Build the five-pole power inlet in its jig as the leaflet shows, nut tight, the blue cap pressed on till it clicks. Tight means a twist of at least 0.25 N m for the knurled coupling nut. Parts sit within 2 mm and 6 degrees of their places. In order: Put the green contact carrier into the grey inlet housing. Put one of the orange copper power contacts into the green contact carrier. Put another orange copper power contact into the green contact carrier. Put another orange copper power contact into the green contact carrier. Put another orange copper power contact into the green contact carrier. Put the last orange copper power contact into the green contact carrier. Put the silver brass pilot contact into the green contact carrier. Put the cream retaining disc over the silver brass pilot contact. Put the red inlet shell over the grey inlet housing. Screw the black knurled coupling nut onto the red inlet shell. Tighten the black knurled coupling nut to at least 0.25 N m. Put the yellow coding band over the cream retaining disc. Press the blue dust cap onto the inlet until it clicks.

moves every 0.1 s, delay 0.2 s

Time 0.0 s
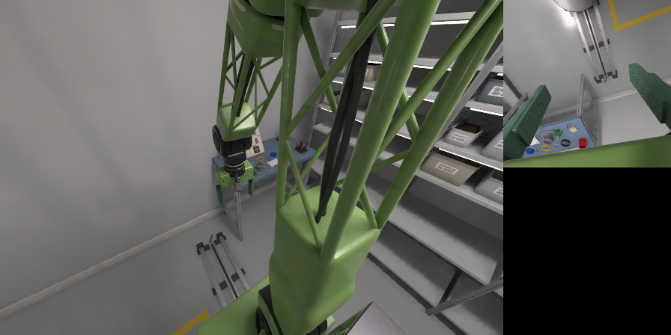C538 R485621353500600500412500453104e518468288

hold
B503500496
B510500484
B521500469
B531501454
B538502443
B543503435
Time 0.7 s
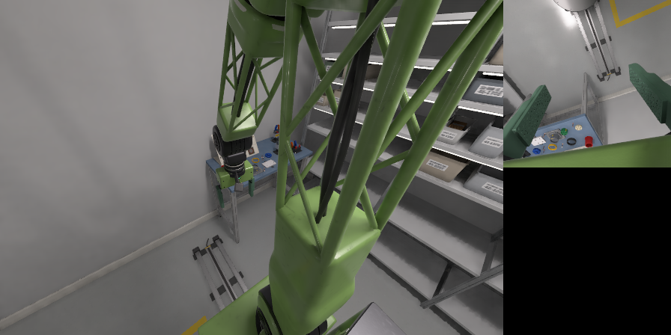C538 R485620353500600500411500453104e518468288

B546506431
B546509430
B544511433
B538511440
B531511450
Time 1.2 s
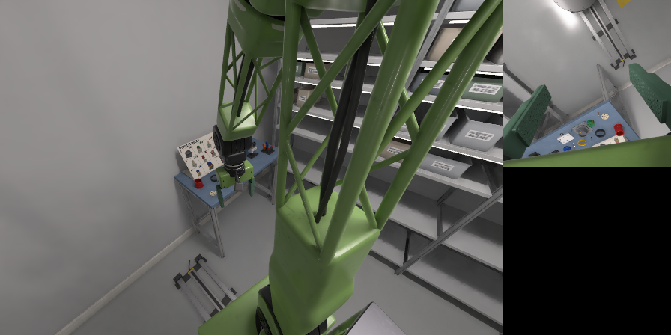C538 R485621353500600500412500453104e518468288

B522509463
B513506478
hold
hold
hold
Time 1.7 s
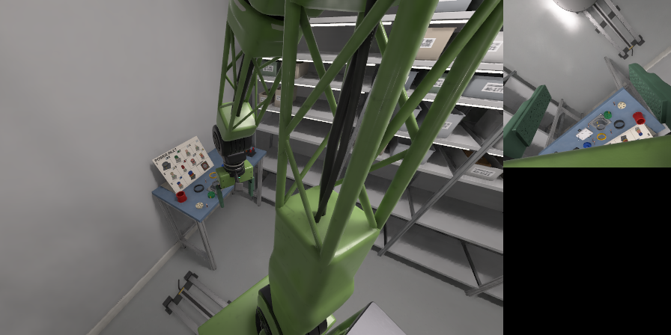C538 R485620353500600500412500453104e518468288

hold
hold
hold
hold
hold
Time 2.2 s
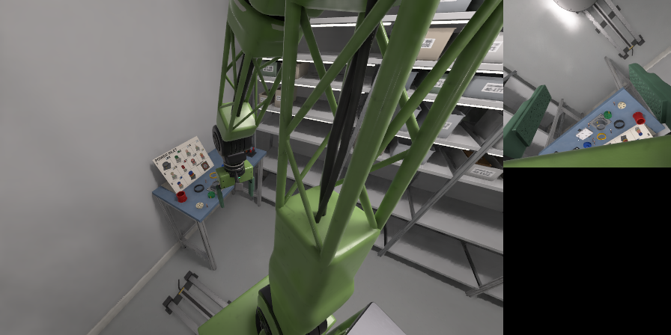C538 R485621353500600500412500453104e518468288

hold
R496504508499494499500
R492508516497487498500
R488513525495482497500
R487515530495478496500
R486516532495476495500
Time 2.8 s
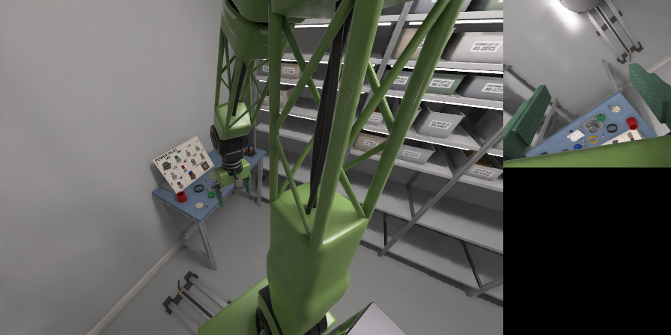C538 R482624359503600496421500439104e512469299

R485516533495476495500
R486515533496476495500
R487515533497476494500
R486515533498476494500
R485516534498476494500
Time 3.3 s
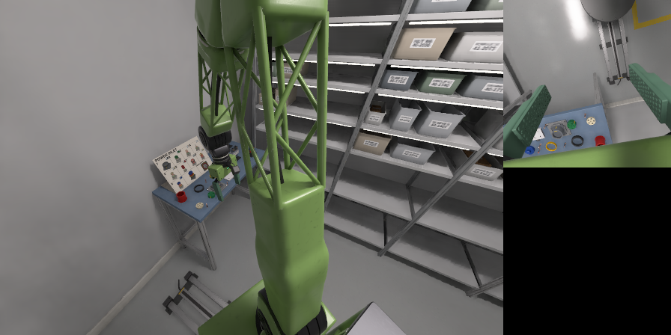C538 R474632377517598492456500410104e497476325

R487516534499476493500
R486515535500477493500
R486514535500477493500
R486515536500476493500
R485515536501476493500
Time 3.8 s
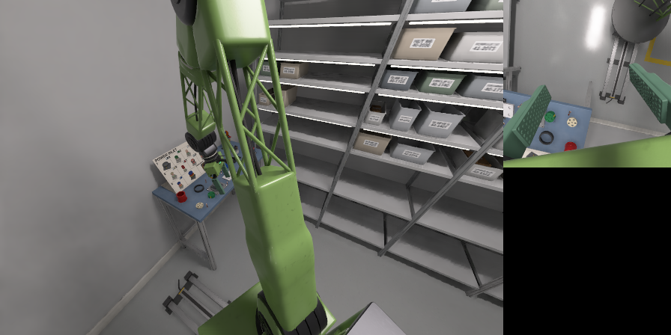C538 R466641397531595500500500400104e482485342

R485515536502476493500
R485514537503476494500
R485515537504476494500
R484514537504476494500
R483514537504476494500
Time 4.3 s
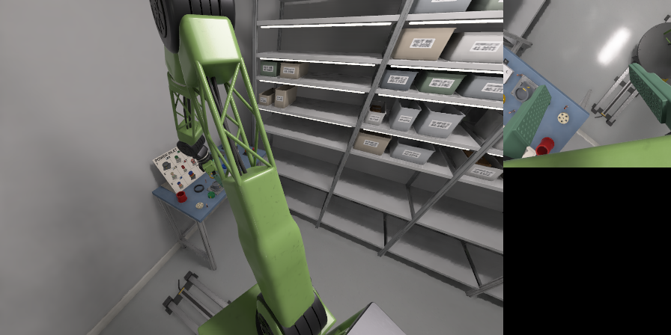C538 R458649417539590519545499411104e469495354

R483514538505476495500
R482514538506475496500
R482514537506475496500
R482514537507476496500
R481514536507477497500
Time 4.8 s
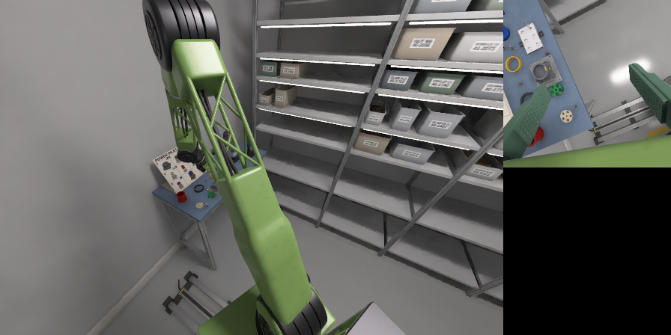C538 R447658440532583546583499444104e461504364

R481512534507478498500
R482511532506478499500
R483511531506479499500
R483512530506480500500
R482511529506481500500
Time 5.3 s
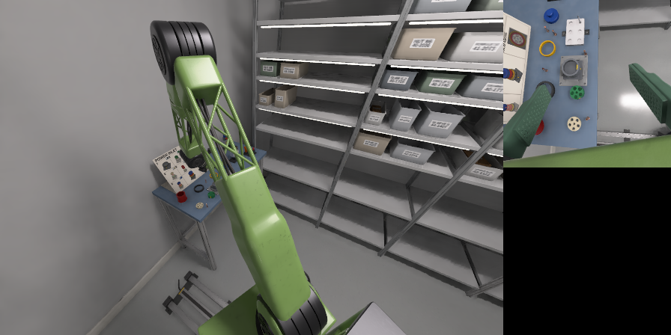C538 R438664456515576563598499478104e457512374

R484510527506481500500
R486509523505483501500
R489507517504487502500
R494503510503493501500
hold
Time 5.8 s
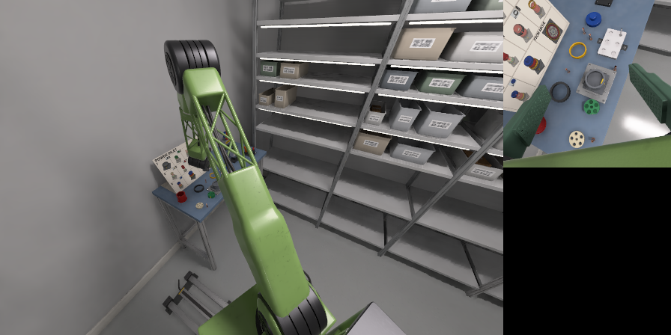C538 R429670470492570571599499511104e458520384

hold
hold
hold
R500504500500504500462
R499509500499509500500
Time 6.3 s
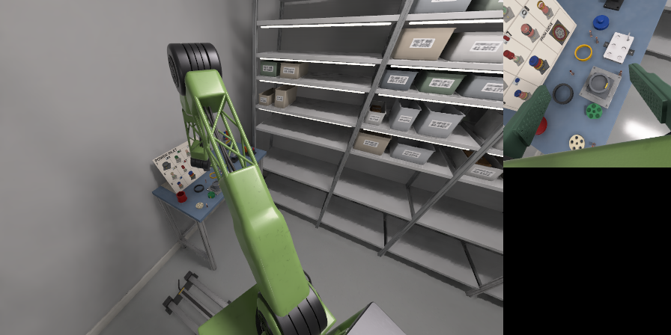C538 R429670470492569572599500512104e458520385

R498515500499513500500
R499518500500516500500
R499519500500517500500
R499519499499517500500
R499518499499518500500
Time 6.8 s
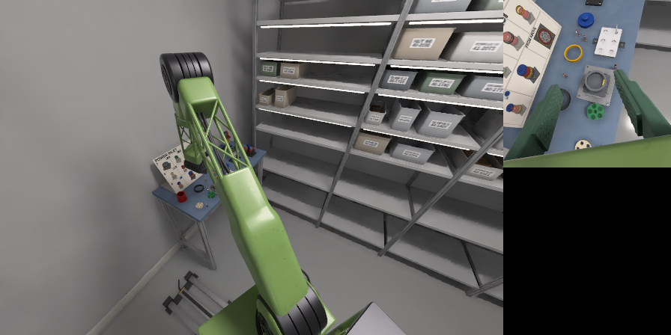C538 R428678470509570571599500487066e449528387

R499519498500518500500
R498519498500517500500
R498519498499517500500
R498519498499518500500
R498519498500518500500
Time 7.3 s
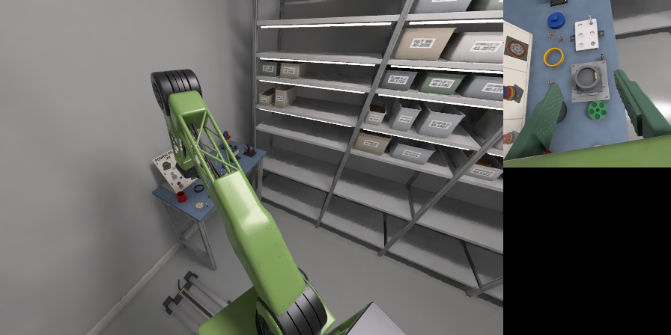C538 R427688469531571563589500455066e438539390

R498519497500517500500
R498519497499517500500
R498524497499517500500
R498530497500516500500
R498536498500512500500
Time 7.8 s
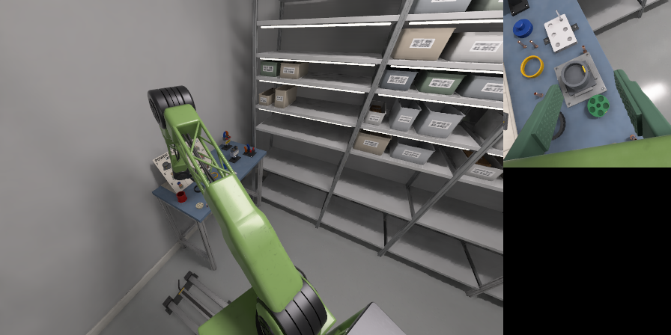C538 R426699468550572548570500428066e429552394

R499540499500507500500
R500542500
R500540500
R500533500
R500524500
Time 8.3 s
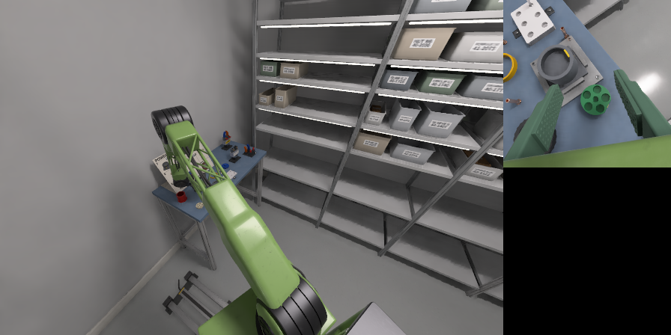C538 R426721467556572542560500420066e423572402

R500512500
R500504500
hold
hold
R500507499
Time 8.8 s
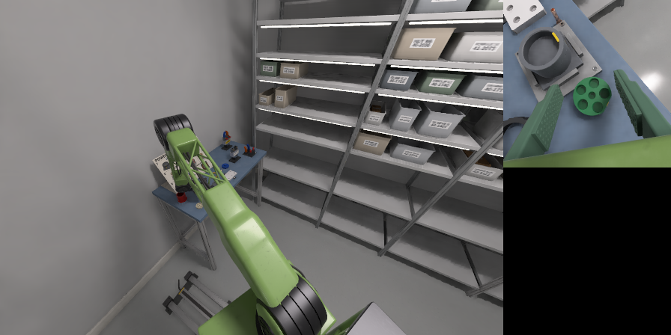C538 R426728467556572542561500420066e421577403

R501513499
R500514500
R500510500
R500505499
hold
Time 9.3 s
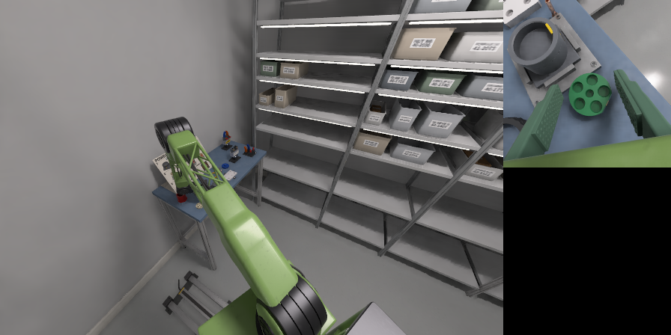C538 R426733467556572542561500420066e420581405

R500500500
R500500500500500500460
R500500500500500500460
R500500500500500500460
R500500500500500500460
R500500500500500500490
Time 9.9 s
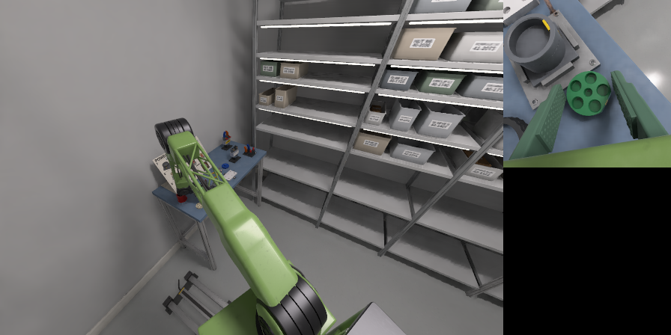C538 R426733467556572542561500420052e420582405

R500500500500500500490
R500500500500500500490
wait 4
R500488500
R500475502500498500500
R502468506500493500500
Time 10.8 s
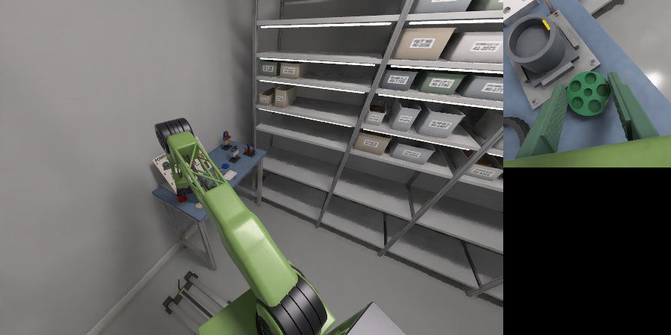C538 R426731467556572542561500420051e421580404

R503471511500488500500
R503481513500484500500
R502490514500483500500
R502496514500483500500
R502496514500482500500
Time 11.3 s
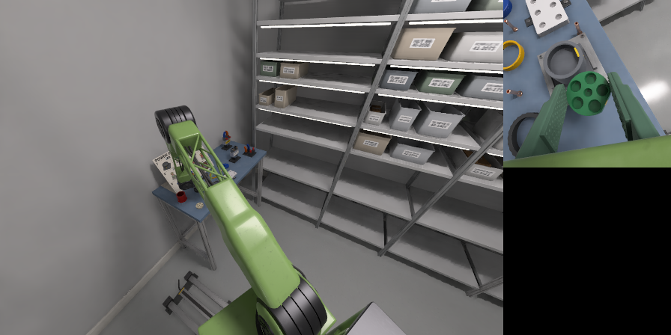C538 R427719473543572555579500439051e427568403

R502495514500482500500
R502495514500482500500
R502496514500482500500
R502496513500482501500
R501495513500482501500
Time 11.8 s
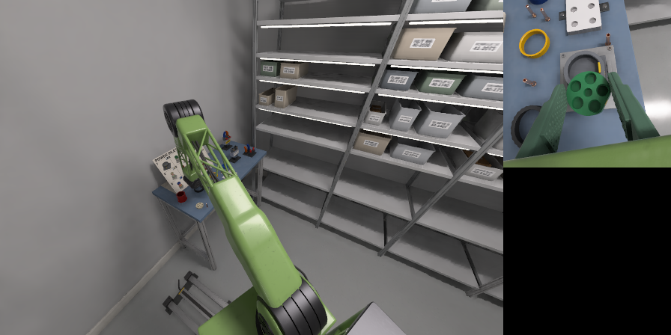C538 R428717480524572565594499466051e435563406

R502495512500483500500
R501495512500483500500
R501497512500482501500
R502499511500483501500
R502502510500485500500
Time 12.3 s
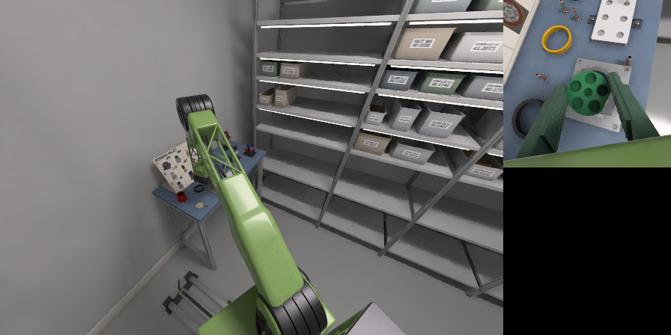C538 R429714488499572569600500502051e446560411

R500510507500490500500
R501516503500495501500
R500512501
hold
hold
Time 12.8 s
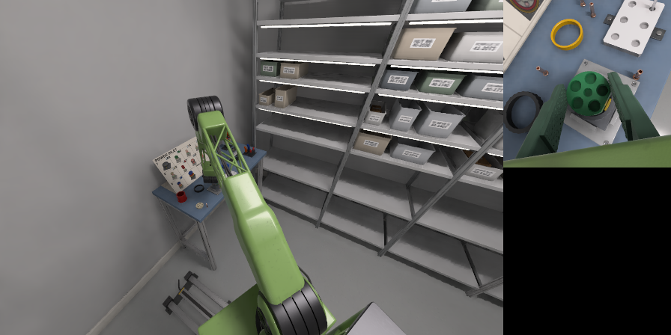C538 R429719490490572569599500515051e452563416

R500500500
R500501500
R500503500
R500505500
R500507500
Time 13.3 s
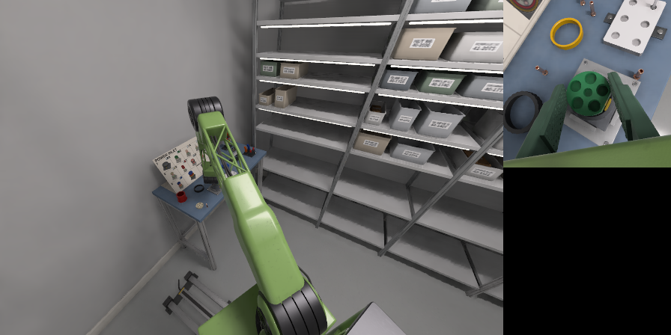C538 R429720490490572569599500515051e452564416

R500507500
R500508500
R500507500
R500504500
R500502500500499500500
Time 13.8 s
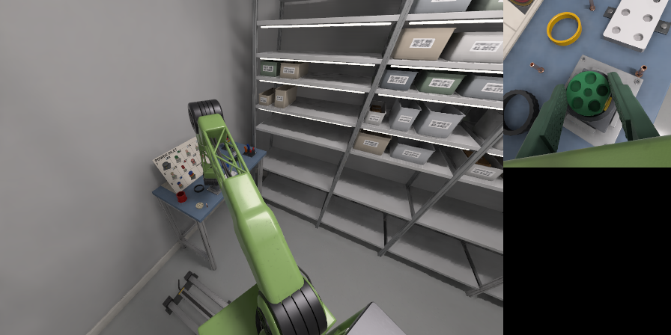C538 R429724490490572569599500515051e451567418

hold
hold
R500502500500500500511
hold
hold
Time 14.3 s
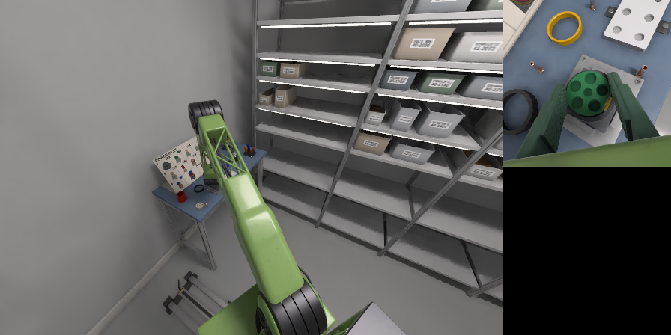C538 R429724490489572569599500516053e451568418

hold
R501501500
R501493500
R502483502499501500500
R511477507500503500500
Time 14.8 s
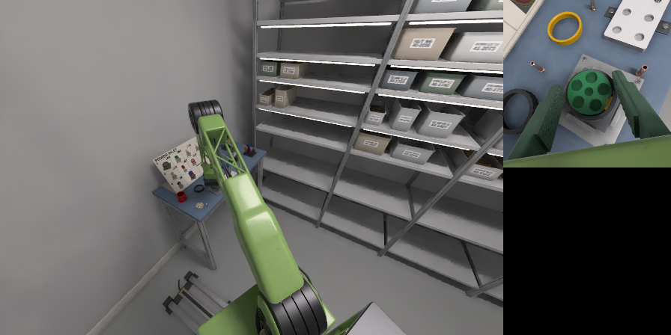C538 R429723490489572569599500516062e451566417

R523482513501505500463
R533497518501506500500
R536511520500507500500
R531519517500507500500
R524520513501505500500
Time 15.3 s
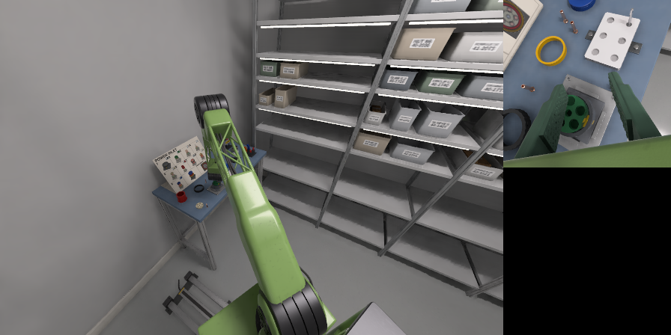C538 R442718497495571570600500506039e460563420

R513519507
R505517503
R500510500500501500500
hold
hold
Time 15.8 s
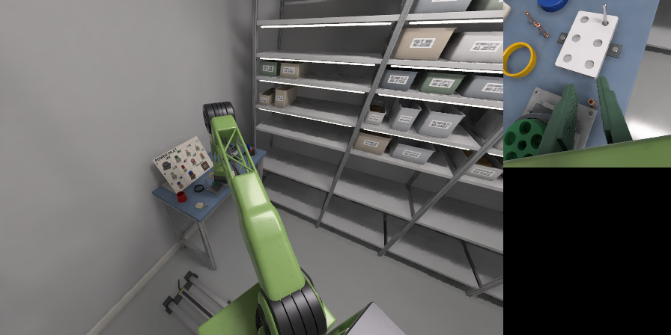C538 R449727501499571571600500501025e462572425

hold
R500507499
R500514499
R500514499
R500510499
R500505500
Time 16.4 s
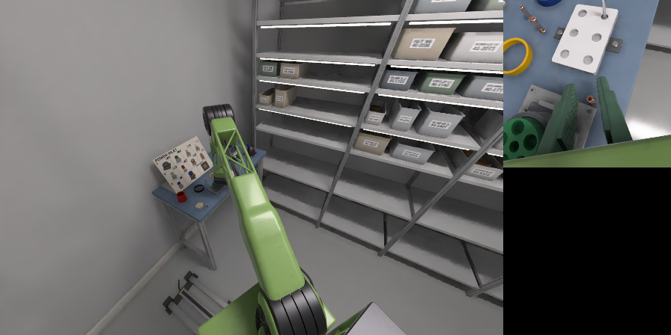C538 R449731501499571571600500501025e462575426

hold
R500500500
R500500500500500500475
R500500500
hold
